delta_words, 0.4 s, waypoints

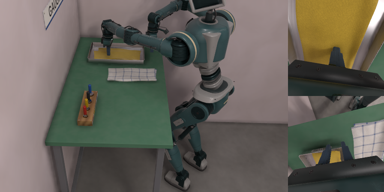R 95 933 1734, 0 100 0, 3 0 -100, 32. L -191 1017 1800, 0 100 0, -9 0 -100, 0. Base. Camera 1037, 3 60 80, 100 -5 0

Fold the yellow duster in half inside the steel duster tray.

R right 0 L up 66 tipaway 0 open 50 B500500500
